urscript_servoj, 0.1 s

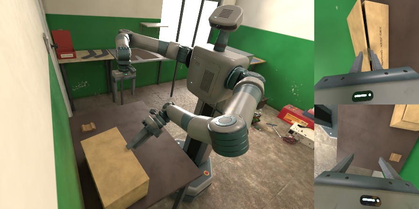R joints 99 49 -95 119 -84 89 -22, 526 -236 211, 0 0 -100, 100 3 0, 100. L joints 92 26 -119 127 -159 89 28, 642 100 140, 83 2 -56, -56 -1 -83, 30. Torso joints 735. Base. Camera 849 526 739, -50 -65 -58, -83 55 10
servoj([1.7323, 0.8523, -1.6600, 2.0748, -1.4665, 1.5452, -0.3802]) # right
rq_move(55) # right
servoj([1.6061, 0.4483, -2.0751, 2.2182, -2.7821, 1.5584, 0.4852]) # left
rq_move(196) # left
set_torso([0.735])
set_base([0.000, 0.000, 0.0000])

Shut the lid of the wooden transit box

servoj([1.5812, 0.4433, -2.0841, 2.2158, -2.7962, 1.5643, 0.4914]) # left
